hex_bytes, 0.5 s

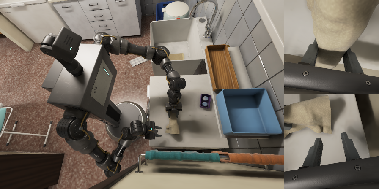R 7 946 124, 65 76 -1, -2 0 -100, 38. L 113 989 243, 0 88 -47, 100 0 0, 44. Base. Camera 1042, -11 91 40, 99 12 0

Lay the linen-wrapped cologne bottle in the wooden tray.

800800800800800800A6F7CB8595887E67FF82EA69800800800
